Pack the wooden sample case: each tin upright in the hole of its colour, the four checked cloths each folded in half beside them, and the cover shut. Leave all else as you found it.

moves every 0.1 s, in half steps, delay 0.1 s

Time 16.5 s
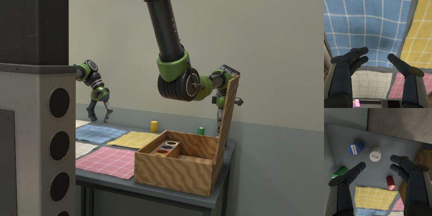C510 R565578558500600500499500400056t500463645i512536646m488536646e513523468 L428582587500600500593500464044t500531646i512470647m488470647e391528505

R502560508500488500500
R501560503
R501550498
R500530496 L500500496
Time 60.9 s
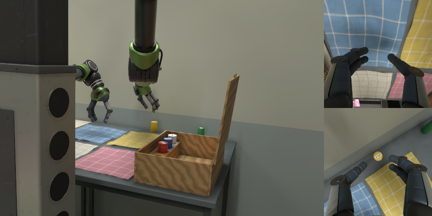C510 R486570614536586535570500429050t500466645i512533646m488533647e483514490 L428582587500600500593500464044t500531646i512470647m488470647e391528505

hold
R500502496 L501502498
R500510496e500476541 L501512498e506496535
R501526494e498494540 L502528497e506512535
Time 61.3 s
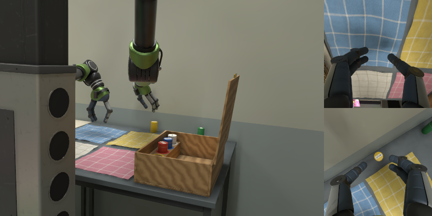C510 R485570614536586536570500429050t500466645i512533646m488533647e483514491 L428582587500600500593500464044t500531646i512470647m488470647e391528505

R501544494e499510538 L500544496e506528535
R503552495e499518538 L502550497e506536535
R502546497e498516540 L502546497e506534535
R500530496e499502538 L502530497e506520535
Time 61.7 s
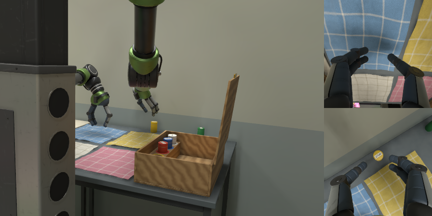C510 R486577614536586536570500429050t500466645i512533646m488533647e483522491 L428589587500600500593500464044t500531646i512470647m488470647e391536505

hold
L500504496
L500502496
hold
